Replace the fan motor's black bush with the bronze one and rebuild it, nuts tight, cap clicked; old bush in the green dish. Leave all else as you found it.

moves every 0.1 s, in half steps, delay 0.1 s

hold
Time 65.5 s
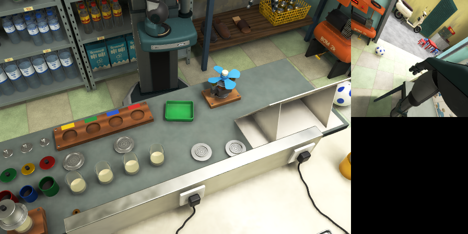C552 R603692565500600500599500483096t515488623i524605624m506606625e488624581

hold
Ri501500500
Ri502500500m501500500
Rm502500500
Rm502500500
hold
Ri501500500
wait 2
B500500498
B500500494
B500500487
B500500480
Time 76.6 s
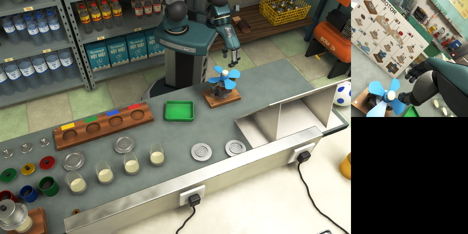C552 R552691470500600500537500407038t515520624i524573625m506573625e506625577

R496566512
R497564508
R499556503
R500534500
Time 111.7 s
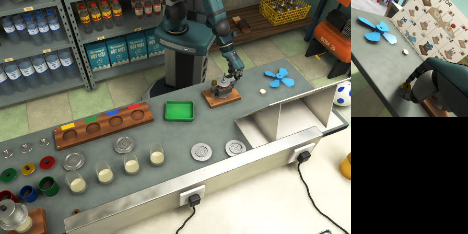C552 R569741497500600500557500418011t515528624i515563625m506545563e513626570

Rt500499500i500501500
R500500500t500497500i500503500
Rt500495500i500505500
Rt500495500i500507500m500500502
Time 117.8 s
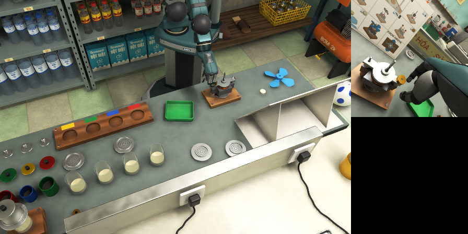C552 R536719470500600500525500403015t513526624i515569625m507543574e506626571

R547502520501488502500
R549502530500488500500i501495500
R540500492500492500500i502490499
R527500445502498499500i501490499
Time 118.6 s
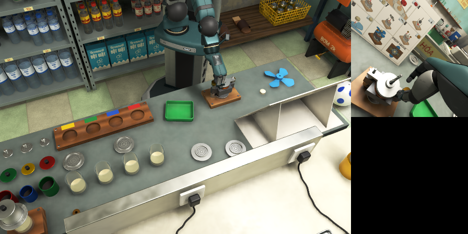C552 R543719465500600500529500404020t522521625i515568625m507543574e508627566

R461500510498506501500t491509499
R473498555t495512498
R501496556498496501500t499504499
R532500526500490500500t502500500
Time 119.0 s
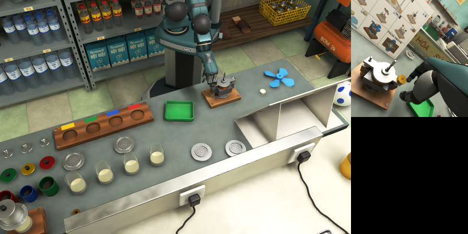C552 R536719470500600500525500403015t513526624i515568625m507543574e506626571

R546504518503488501500
R548502528503488501500
R540500492i502490499
R529500445i501489499
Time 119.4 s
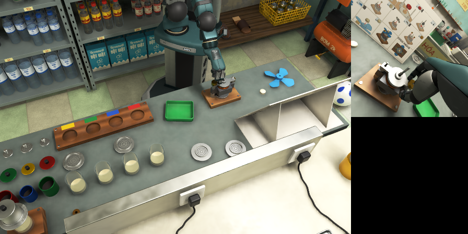C552 R544719474500600500533500405017t515525624i515572626m507543574e506625573

R501504445500504500500i500497500
R471502482499508498500i500501500
R465496510
R479500517500502500500t494501500
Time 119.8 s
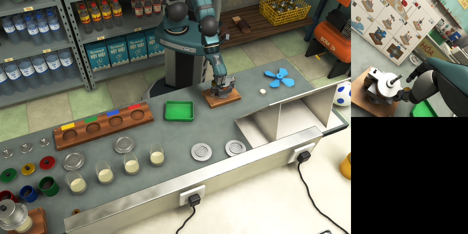C552 R543719466500600500529500404017t521523625i515568625m507543574e508627567

R491500515500500500500t493502499
Rt497501500
Rt500501500
Rt501500500
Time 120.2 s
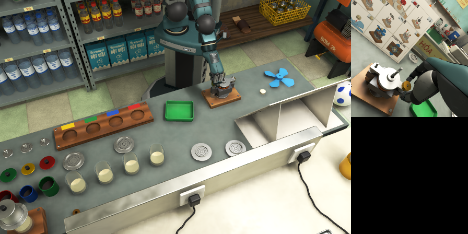C552 R541719468500600500529500404016t514525624i516569625m507543574e507626570

R496500500
R477500501500506500500
R463500504500508500500
R487500512500502500500
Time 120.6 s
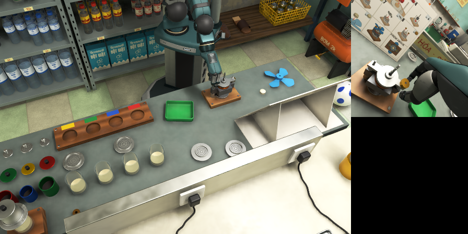C552 R538719468500600500526500404016t515525624i516569625m507543574e506626570

R524500521500492500500
R543500530500488500500
R543500532500488500500
R538500493i501490499
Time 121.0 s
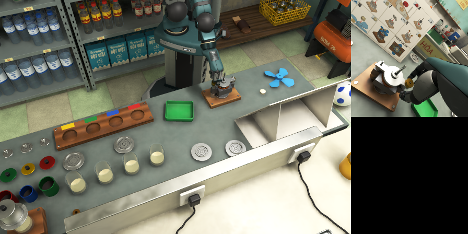C552 R543719472500600500531500405020t515525624i514577626m507543574e506625573

R529500445i501491499
R499502446502504499500i500498500
R468500474500510500500i500501500
R453498480497512499500
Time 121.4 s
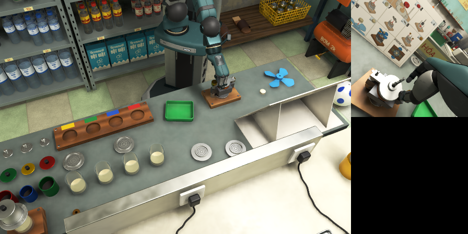C552 R545719465500600501531501405016t519524624i516567625m507543574e509627566

R453500474498510501500t493502500
R460500508500506500500t491509499
R473498555t495513498
R501498556500496500500t499504499
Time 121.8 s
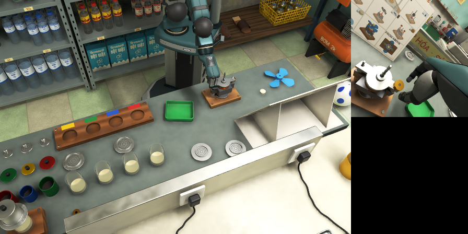C552 R537719466500600500525500403017t514524625i515569625m507543574e507626567

R532500526500490500500t501500500
R547502520501488502500
R549502530501488502500
R540500492500492500500t501499500i502490499
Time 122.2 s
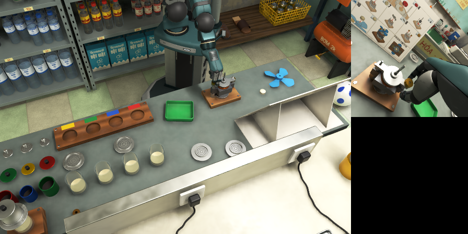C552 R543719472500600500531500405020t514526624i514577626m507543574e506625573

R529500445i501490499
R499504446502504499500i500498500
R469502476500510500500
R453498480499512498500i500502500
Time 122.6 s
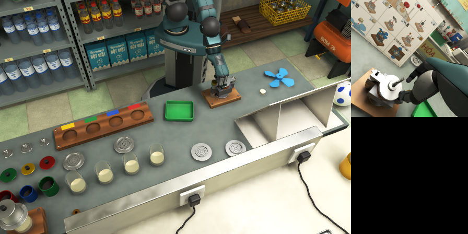C552 R545719465500600501531501405016t519524624i516567625m507543574e509627566

R454500473500510500500t493502500
R460500508500506500500t491509499
R472498553498502501500t494513498
R501498556498496501500t499505499
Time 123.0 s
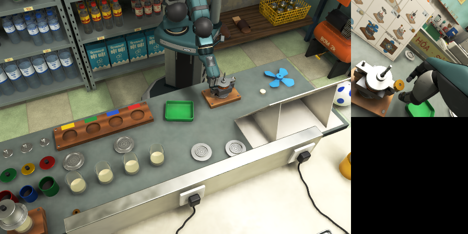C552 R537719466500600501525500403017t514524624i516569625m507543574e507626567

R533500528500490500500t501500500
R547502520501488502500i500499500
R548502528501488502500t502498501i501494500
R540500492i501490499
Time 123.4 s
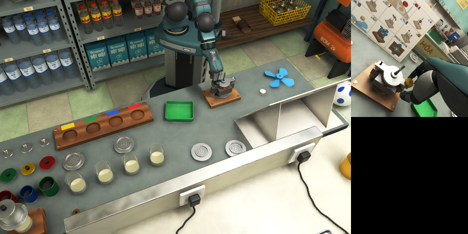C552 R543719472500600499531499405020t514526624i514577626m507543574e506625573

R529500445i501490499
R499502446502504499500i500498500
R469502476500510500500i500501500
R453498480497512499500
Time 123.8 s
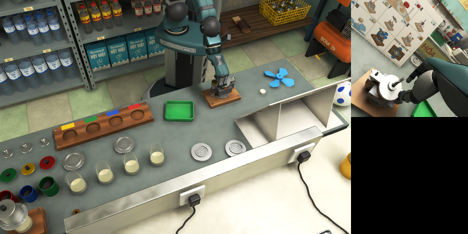C552 R545719465500600501531501405017t519524625i515567625m507543574e508627566

R454500473498510501500t493502499
R460500508500506500500t491509498
R472500553t494513498
R501498556500496500500t499505499
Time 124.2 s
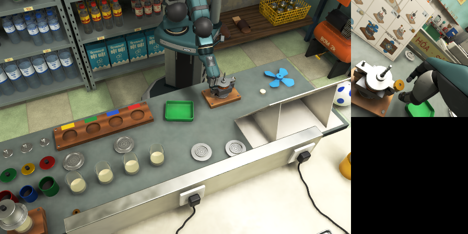C552 R537719466500600500525500403017t514524624i515568625m507543574e507626567

R531498522500492500500t501500500
R533502491500492500500
R524502484t502498501
R510500487i501495500
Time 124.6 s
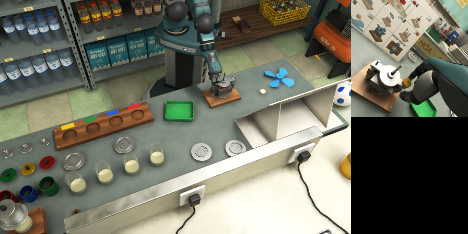C552 R541719469500600500529500404017t514525624i515571625m507543574e506625571

Ri501498500
R502500499500500500500i500499500
Ri500501500
R496500500
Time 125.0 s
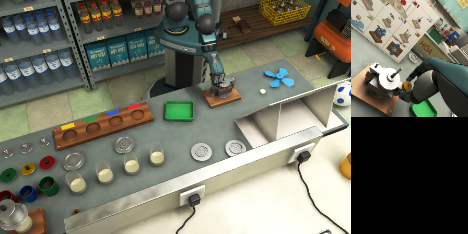C552 R542719468500600500529500404016t515524625i516568625m507543574e507626570

R477498501500506500500
R461498505500508500500
R488500513500502500500
R524500521500494500500
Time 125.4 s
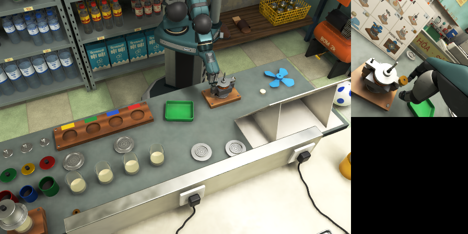C552 R537719469500600500526500403017t515524625i516569625m507543574e506626571

R541500531500488500500
R543500532501488502500i501495499
R539500490i501490499
R528500443i500492499
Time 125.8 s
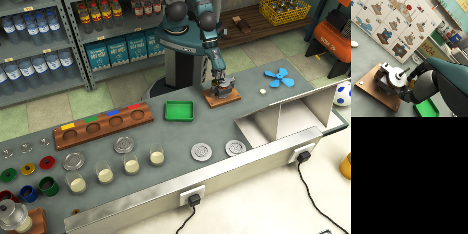C552 R545719474500600500533500406018t515524625i515571626m507543574e506625574

R499502446502504499500i500498500
R467500477500510500500i500501500
R453498480497512499500
R454500473497510499500t495504499
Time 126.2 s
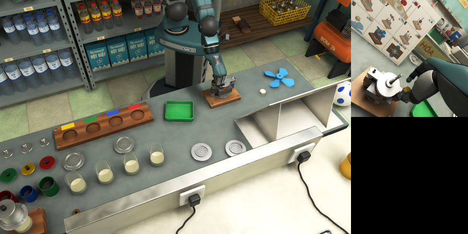C552 R543719465500600501529501404022t519519626i515568625m507543574e508627566

R463500509500506500500t496510498
R473500556t500510498
R501498556498496501500t501503499
R532500526500490500500t501499500
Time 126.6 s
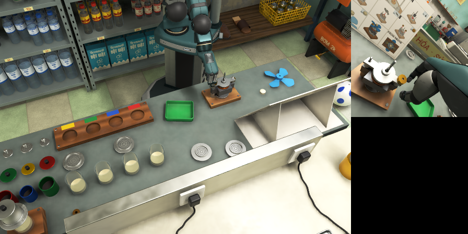C552 R536719470500600500525500403014t514526624i515568625m507543574e506626571

R545502520503488501500
R546502528503488501500
R537500491500492500500i501490499
R528500443i500492499
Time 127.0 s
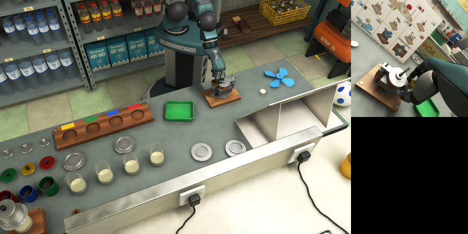C552 R545719474500600500533500406017t515525624i515571625m507543574e506625573

R499502446502506499500i500498500
R470500480500510500500i500501500
R467494509
R479494517t495503500
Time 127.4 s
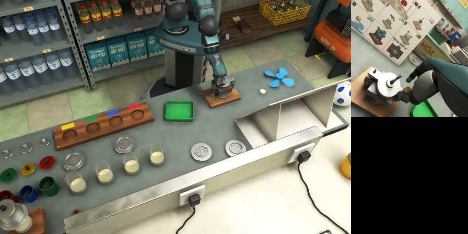C552 R543719466500600501529501404019t519521625i515568625m507543574e508627567

R493498514t497504500
R499498507500500500500
Rt500501500
Rt501505500i500496500
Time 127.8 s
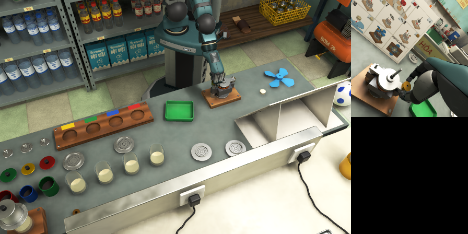C552 R542718468500600500529500404015t514525624i515568625m507543574e507626570

R498500501
Rt501505500i500496500
Rt500499500i500501500
Rt500504499i500496499m500500499
Rt500509497i501491497m500500497
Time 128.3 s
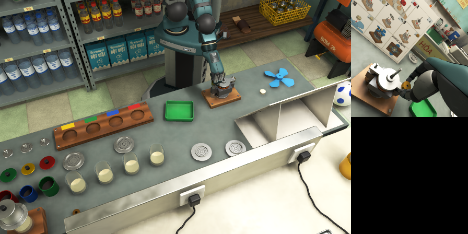C552 R542718468500600500529500404011t515529625i515566625m507543574e507626570

Rt501513496i502487496
Rm500500497
R500500500m500500497
Ri501489497m500500497
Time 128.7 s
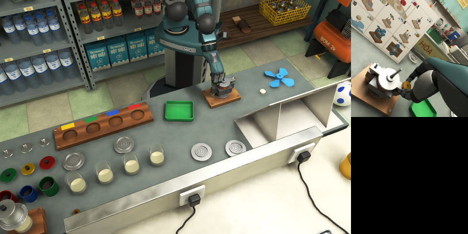C552 R542719468500600500529500404008t515530624i516564625m507543571e507626570

Rm500500497
Rm500500497
R500498500
Rm500500497
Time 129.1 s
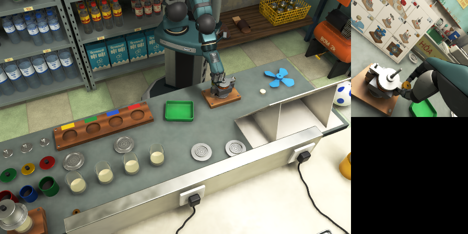C552 R542719468500600500529500404008t515531624i515564625m507544567e507626570

R500496500
R500496500
R500496500m500501498
R500496500
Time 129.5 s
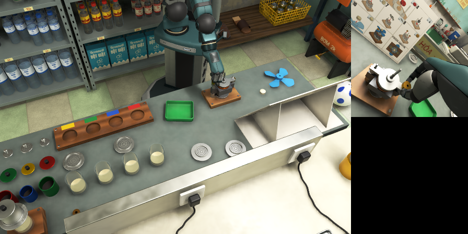C552 R542718468500600500529500404008t515531624i515564625m507544564e507626570

R500496500
R500496500
hold
hold
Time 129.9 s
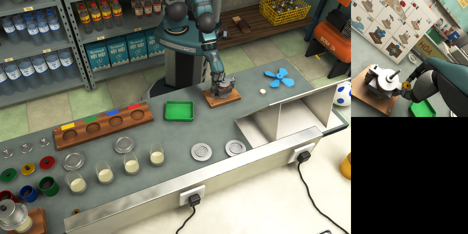C552 R542717468500600500529500404009t515531624i515564625m507545563e507626570

hold
R500486500t501509498i502490498
R494476502500502500500t501508498i502492498
R472484511500506500500t500507498i501493498
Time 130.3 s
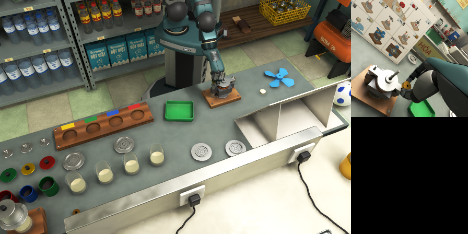C552 R542715468500600500529500404009t515530624i515564625m507545563e507626571

R450506521500510500500
R435536527500514500500t500506499i500494499
R431560526500514500500t501506499
R432576524500514500500
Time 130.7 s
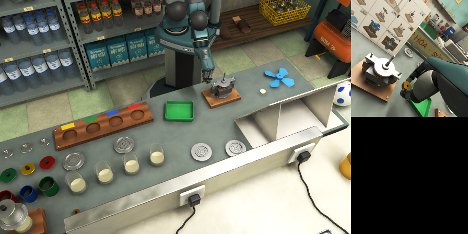C552 R531719473500600500521500402010t515530624i515565625m507545563e504625576

R436580524500514500500
R447580520500512500500m500500501
R462576513501508502500i501494498
R479560507t501505499
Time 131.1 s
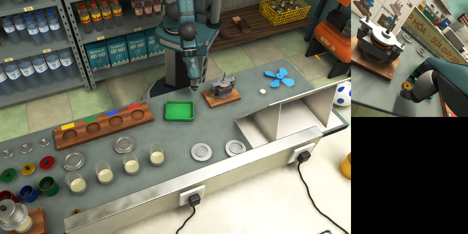C552 R520736477501600500512500401010t515530624i515565625m507544563e504625572

R491540504t501504499i501496499
R496518500t500501500i500499500
R497506499t500499500i500501500
Rt500497500i500503500
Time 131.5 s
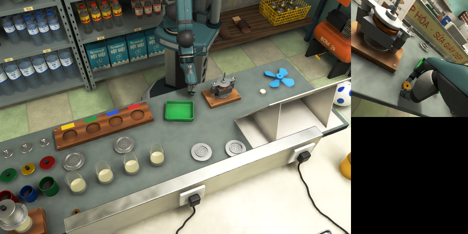C552 R518744478500600500511500401011t515529624i515565625m507544564e504627566

Rt500495500i500505500
Rt500494500i500506500m500499504
Ri500504500m500500506
Rm499500506
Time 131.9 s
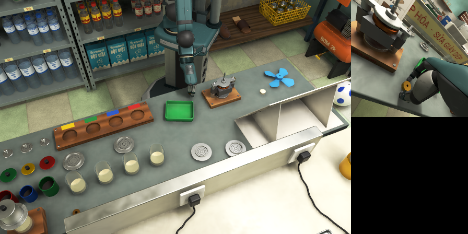C552 R518744478500600500511500401019t515524624i515571625m507544566e504627566

Rm499500506
hold
Ri500499500m500500503
Ri500499500m500500502
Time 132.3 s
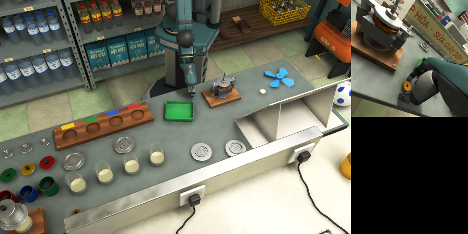C552 R518744478500600500511500401020t515522624i515572625m506544573e504627566

hold
R500496500
R500482500
R500466500
R500460500
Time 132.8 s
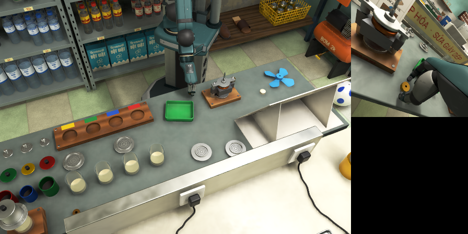C552 R518741478500600500511500401020t515522624i515572625m506543574e504626567

R500464500
R500480500
hold
hold
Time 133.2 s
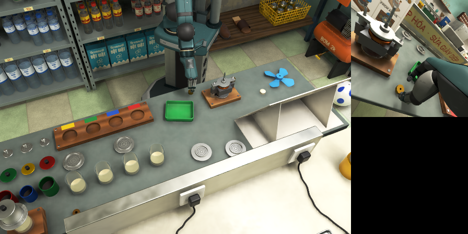C552 R518735478500600500511500401020t515522624i515572625m506543574e503625572

hold
Rt500496501i500505501m500500504
Rt500486502i502516502m499503520
Rt500475501i505525501m498523542
Rt500472498i507526498m498556544
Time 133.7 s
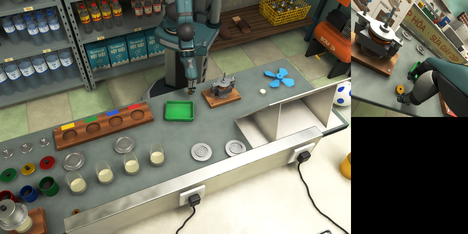C552 R518735478500600500511500401035t515513626i516583627m505544588e503625572

Rt501479497i506518497m501554528
Rm502539507
Rt500496499i502503499m502517500
hold
